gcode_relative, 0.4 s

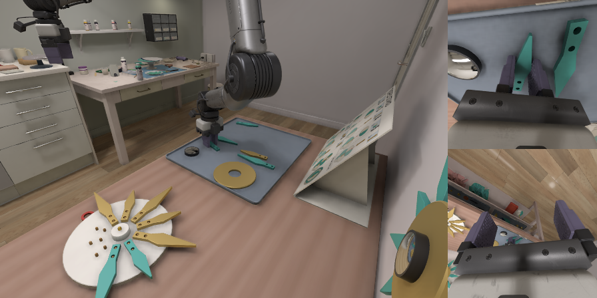R 553 -81 319, 0 0 -100, 0 -100 0, 94. L 54 103 19, 0 0 -100, -92 -40 0, 24. Base. Camera 188 863 451, -21 -83 -52, -97 23 2

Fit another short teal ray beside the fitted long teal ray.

T2 G91 G1 X4.3 Y2.4 Z29.9 A0.0 B-0.1 C1.0 S0.5
